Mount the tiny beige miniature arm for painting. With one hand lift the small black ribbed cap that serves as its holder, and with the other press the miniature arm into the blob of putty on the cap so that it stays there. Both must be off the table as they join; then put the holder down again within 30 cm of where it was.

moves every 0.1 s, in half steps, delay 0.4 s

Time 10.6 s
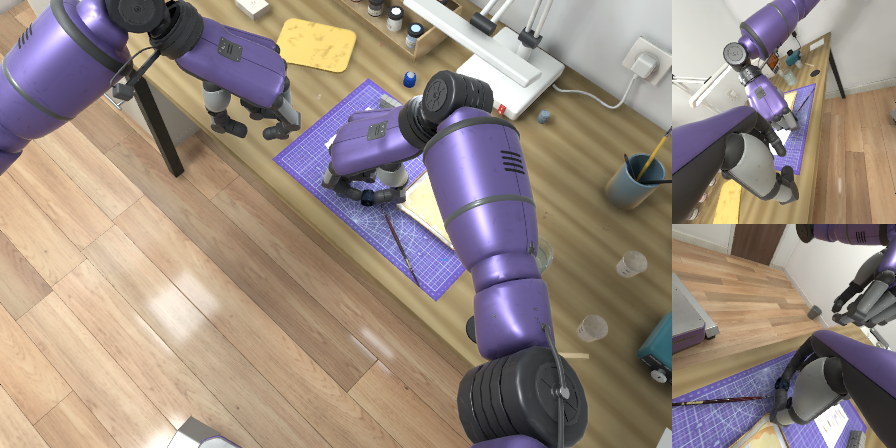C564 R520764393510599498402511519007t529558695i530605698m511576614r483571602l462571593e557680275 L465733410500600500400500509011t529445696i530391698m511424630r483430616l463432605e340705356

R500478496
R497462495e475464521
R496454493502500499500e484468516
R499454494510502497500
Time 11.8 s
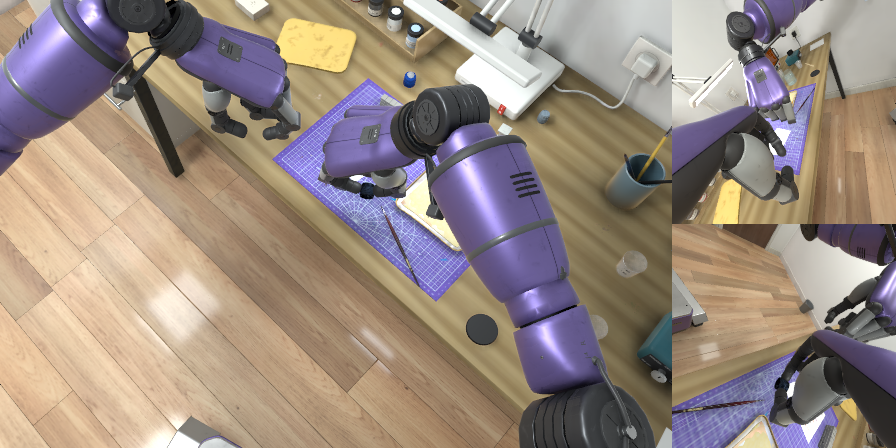C564 R519752390519596518405514527008t530558695i531605698m511579609r482575598l461573589e579684261 L465733410500600500400500509011t529445696i530391698m511424630r483430616l463432605e340705357

R490496476532504491500 L507500496
R489498477532504491500 L515504494500502500500
R489498477531504489500 L525508492501506497500
R490498478531504489500 L539514491500508496500
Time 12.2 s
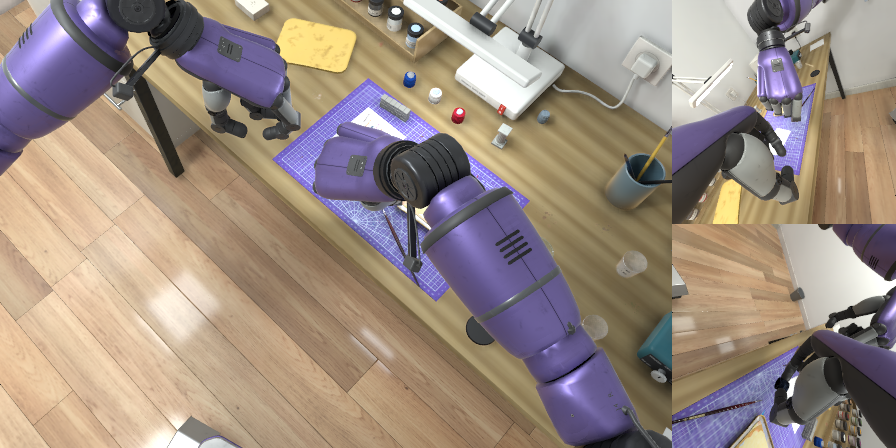C564 R518750387529587539408514536008t530558695i531605698m511579609r482575598l461573589e590690249 L465733410500600500400500509011t529445696i530391698m511424630r483430616l463432605e340705357

R490500478530504487500 L550518487500508496500
R491502480531506486500e493554465 L560520483500510493500
R489500481532506488500 L569522483502512492500
R488500479534506487500 L570526482501512490500
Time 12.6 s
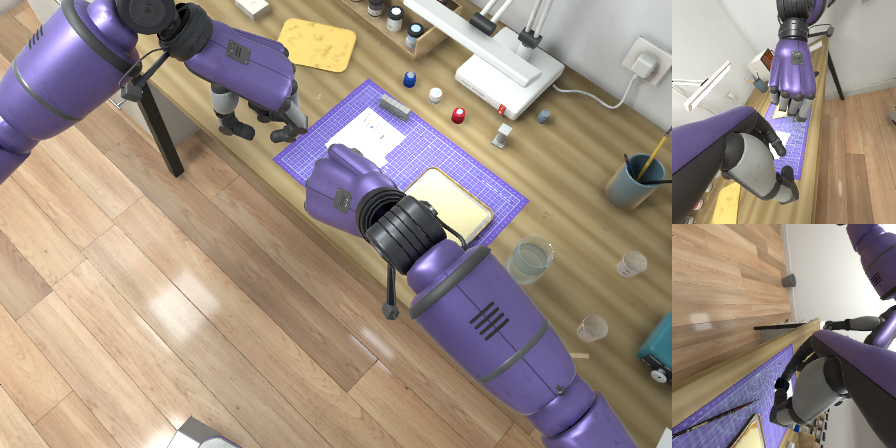C564 R516748384537573557410511543008t530558695i531605698m511579609r482575598l461573589e595699238 L471735409502600499401502513011t529445696i530391698m511424630r483430616l463432605e345705357

R489500481533508485500 L570526482499512491500
R492502482533508485500 L562528482500510493500
R491500484533508485500 L546530484503506494500
R493502483530506484500 L532534483
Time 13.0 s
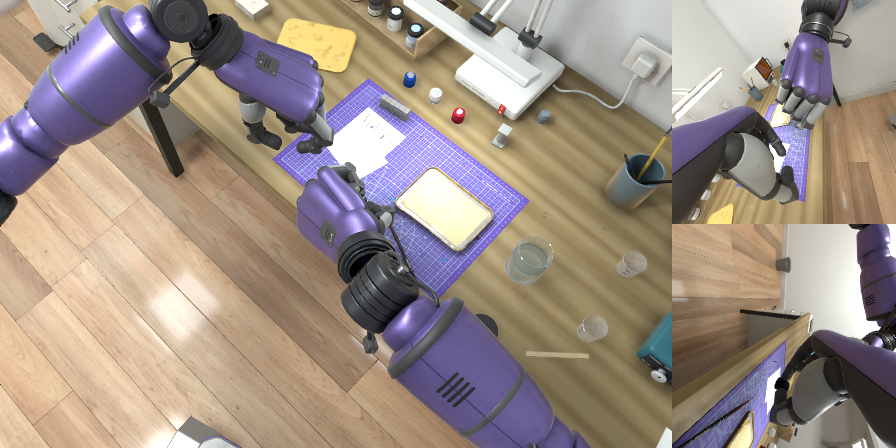C564 R515746381545555571413507550008t530558695i531605698m511579609r482575598l461573589e594713228 L485741406506600497403506522011t529445696i530391698m511424630r483430616l463432605e356707356

R489502486525506488500 L519534484
R494502490519504489500 L509530488
R496504493514504492500 L504522491501500497500
R498502497509502495500 L501512495501500497500
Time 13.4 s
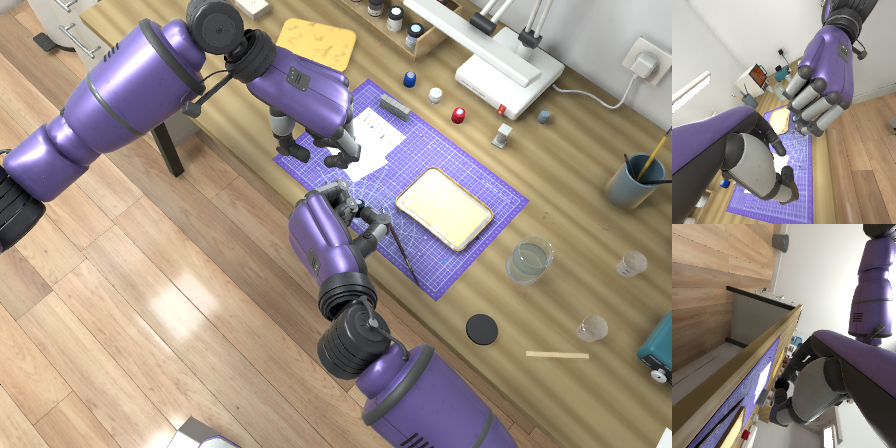C564 R514744379552534578417502555008t530558695i531605698m511579609r482575598l461573589e587728218 L496748403508600497404509528011t529445696i530391698m511424630r483430616l463432605e365709354

hold
L499498498
hold
hold
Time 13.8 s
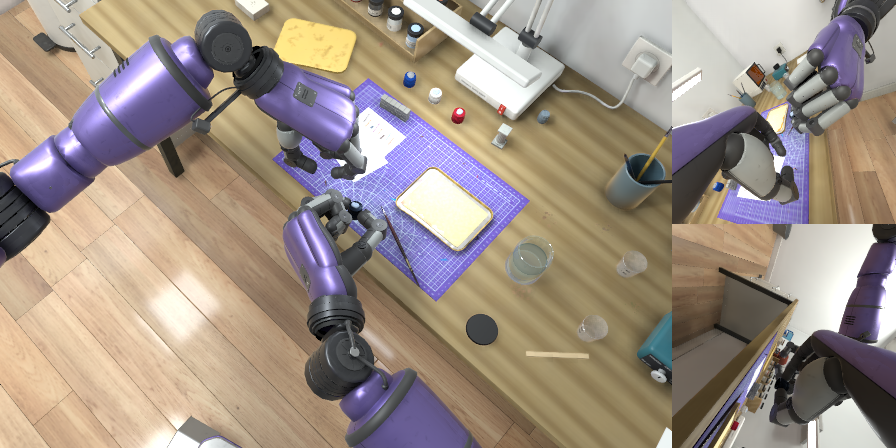C564 R513744377556524580418499557008t530558695i531605698m511579609r482575598l461573589e583735213 L498753401509600497404510528011t529445696i530391698m511424630r483430616l463432605e365712352

hold
L499506498
L502514499
L502526499
L502530499
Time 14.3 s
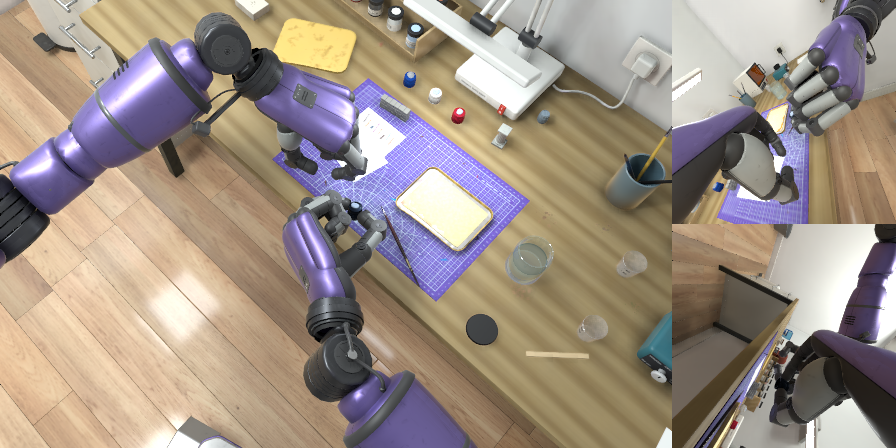C564 R513744377556522580418500557008t530558695i531605698m511579609r482575598l461573589e582736213 L498753401510599497404510528011t529445696i530391698m511424630r483430616l463432605e365713352

L501528497
L501520497
L499512498
L499510498
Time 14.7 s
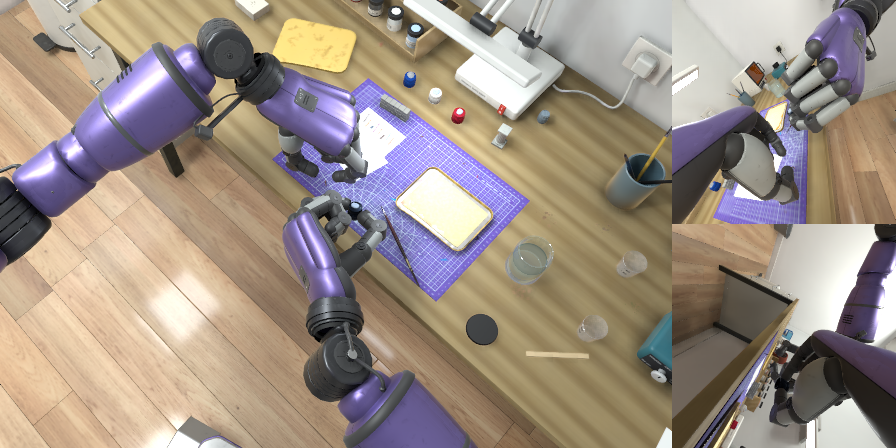C564 R513744377556522580418500557008t530558695i531605698m511579609r482575598l461573589e582736213 L499758401510600497404510528011t529445696i530391698m511424630r483430616l463432605e365714351

hold
hold
hold
hold
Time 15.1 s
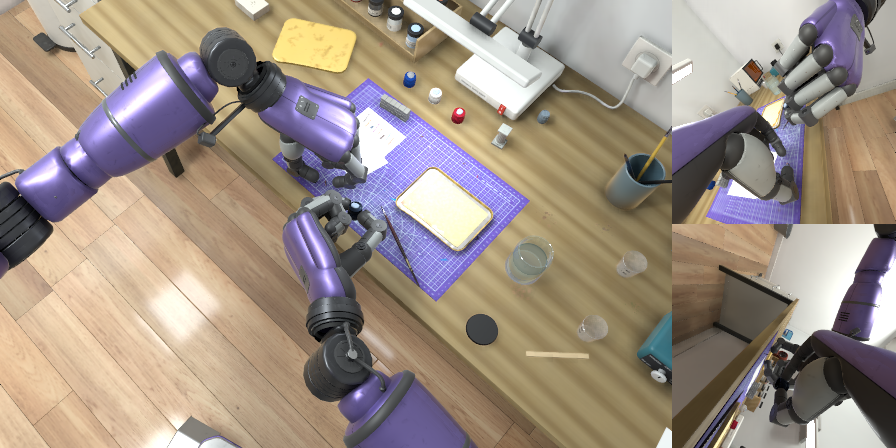C564 R513744377556522580418500557008t530558695i531605698m511579609r482575598l461573589e582736213 L499762401510599497404510528011t529445696i530391698m511424630r483430616l463432605e365716350

L499498498t500498500i500505500
Lt500497500i500506500
Lt500497500i500506499
Lt500497500i500506499
Lt500497500i500506500
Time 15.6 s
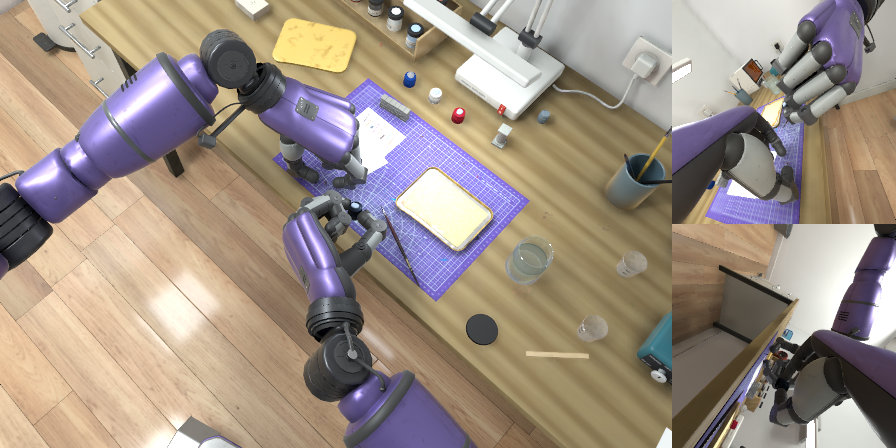C564 R513744377556522580418500557008t530558695i531605698m511579609r482575598l461573589e582736213 L499763401510599497404510528011t529445696i530391698m511424630r483430616l463432605e365716350

Lt500497500i501505500
Lt500497500i501506500m499500501
Lt500496500i502506499
Lt500496500i501506500
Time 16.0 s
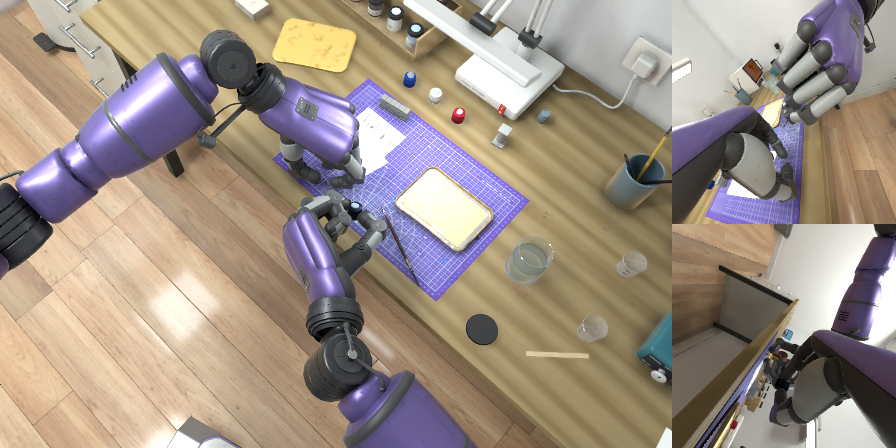C564 R513744377556522580418500557008t530558695i531605698m511579609r482575598l461573589e582736213 L499763401510599497404510528004t529441696i531398698m511424630r483430616l463432605e365716350

Lt500496500i501505500
Lt500496500
Lt500496500
Lt500495500
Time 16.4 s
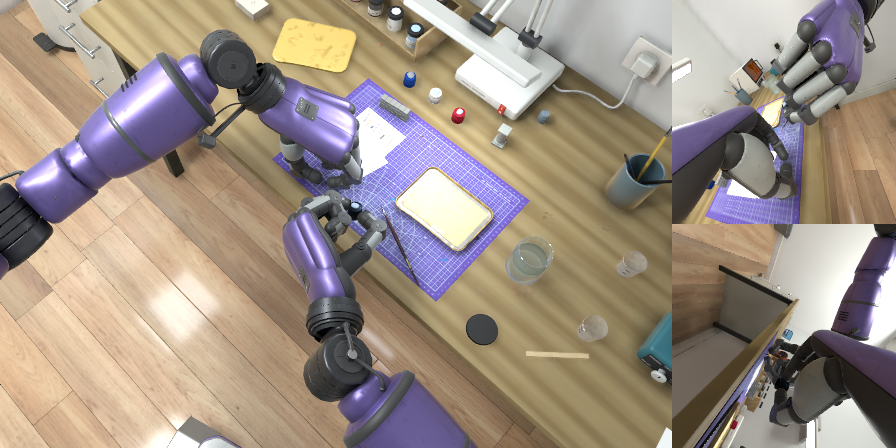C564 R513744377556522580418500557008t530558695i531605698m511579609r482575598l461573589e582736213 L499763401510599497404510528000t529437696i532403699m510424630r483430616l463432605e365716350

Lt500495500
Lt500499499i500503499m500499499r500500499l501500499
Lt500498498i500506497m500499496r500499496l501499497
Lm500500494r500500495l501500495
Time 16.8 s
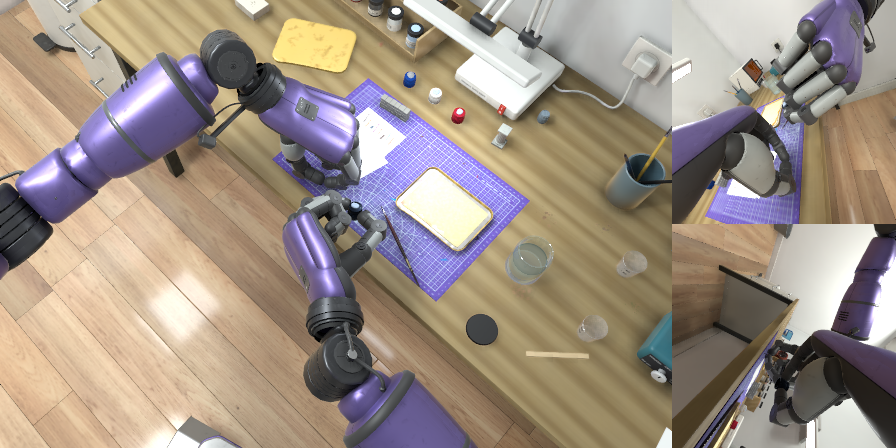C564 R513744377556522580418500557008t530558695i531605698m511579609r482575598l461573589e582736213 L499763401510599497404510528000t529432696i533407699m510424630r483430616l463432605e365716350

Li500504498m500500494r500500495l500500496
Lt501496499i500504498m501500494r500500495l500500496
Li500505498m501500495r500499495l501499496
L499490498t501497499i500503499m501500495r500499495l501499496
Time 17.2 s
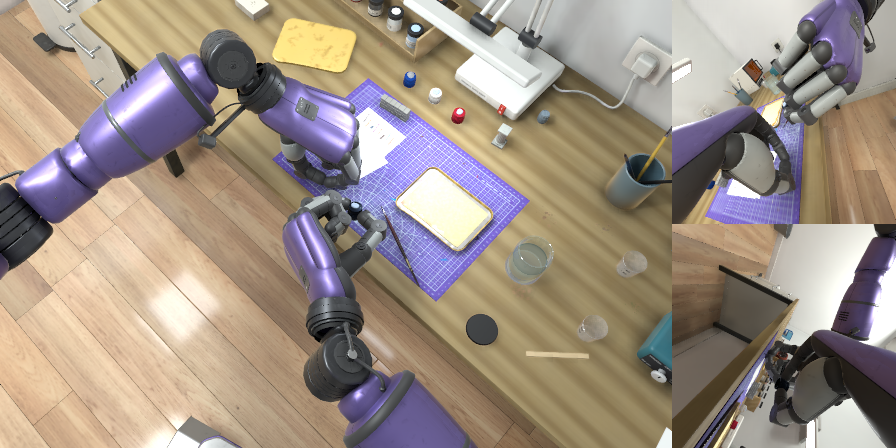C564 R513744377556522580418500557008t530558695i531605698m511579609r482575598l461573589e582736213 L499763401510599497404510528000t529430695i533409698m510423627r483430614l463431602e365716350

L499482498m500500495r499499496l500499496
L500470500m500499496r499498496l500499497
R497498499 L500462500499502498500l500499498
R495498508502500499500 L502456503499506498500i501503498m500499498r500498498
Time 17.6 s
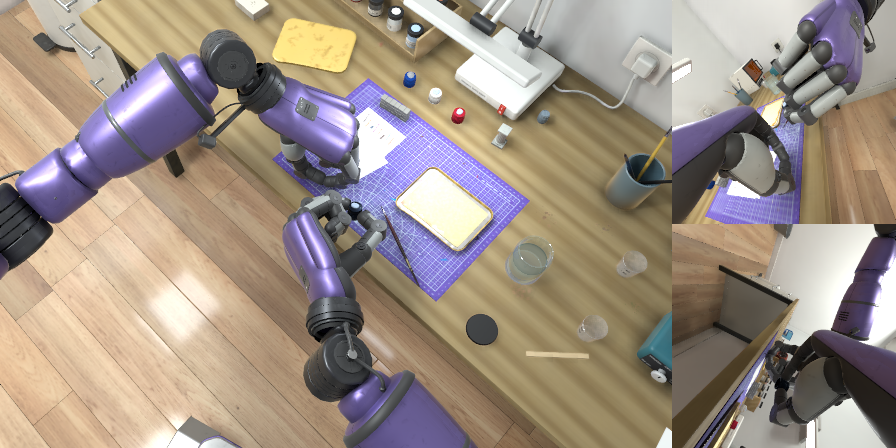C564 R513744377556522580418500557008t530558695i531605698m511579609r482575598l461573589e582736213 L499763401510599497404510528000t529430695i532410698m511423620r483430608l463431597e365716350

R491500517505500497500 L505454509498510497500t500497499r500498498
R485502534508500493500e475504529 L512450516495516496500l501499499
R480504549511500491500e462506538 L515446521494522494500t500496498i500504497m500500498r499498498l500499498
R476500561513500490500 L517442525496524493500t500495498i500505497m500500497r499498497l500499498
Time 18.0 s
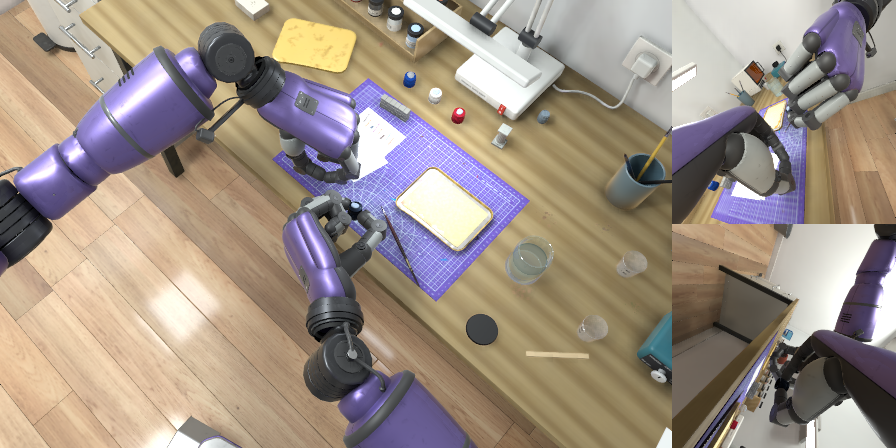C564 R513744378556522580418500557008t530558695i531605698m511579609r482575598l461573589e581736213 L499756402511599497405511528000t529430696i532410698m512422615r483428603l462429593e366713352

R472504563514498489500 L516442523496522493500t500494498i501506497l500499498
R472502563514498489500 L516442523496522493500i501507497m500499498r500499498
R476504561513496490500 L516448519497520495500t501493497
R485500553510496494500 L510470513498514497500i502507496
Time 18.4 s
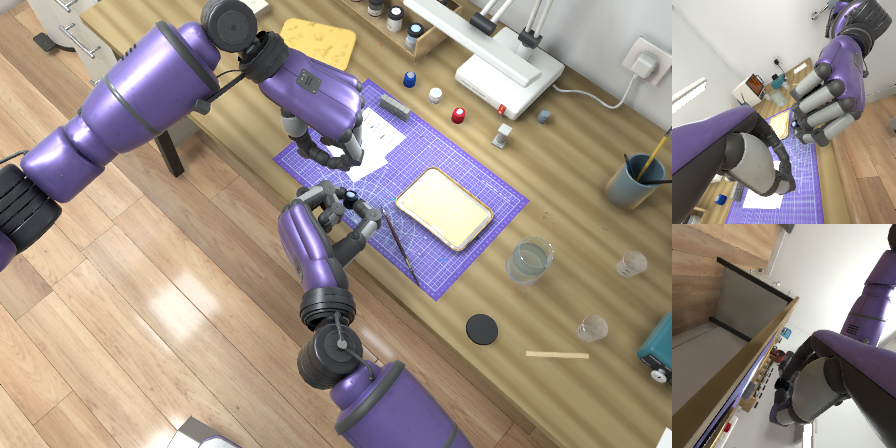C564 R511744385557516580419500558008t530558695i531605698m511579609r482575598l461573589e576737217 L501747405514599493409515539000t529430695i532410698m512422613r483426601l462428591e373706355

R496500544507496496500 L505490504500506500500
R506498538 L502506499
R512498537502496499500 L499512498
R513496530e502482527 L498514497t500496498i500505497l501500499
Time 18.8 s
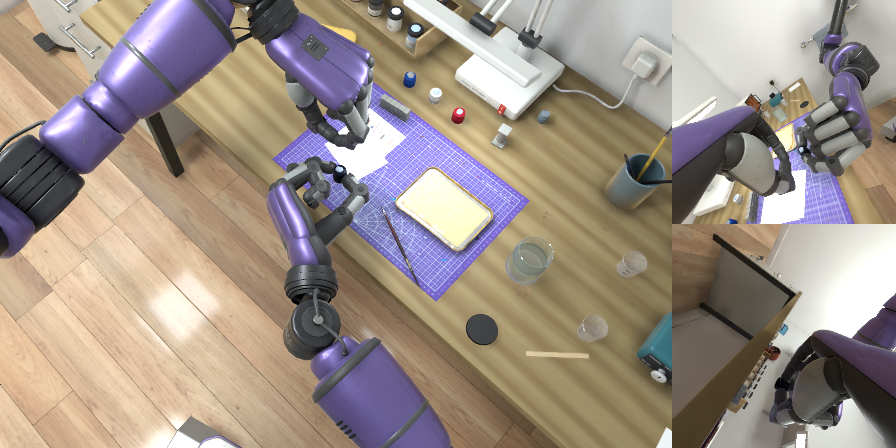C564 R506744401559503581419500559008t530558695i531605698m511579609r482575598l461573589e561741226 L506735410519597485420524554000t529430696i532410699m512421610r482425598l461427589e389689359

R509496520 L498510497t500498499i500503498l501500500
R507496508 Lm500501502r500500501l501501501
Lt500497499r500501502l501501502
Lm500501503l501501502
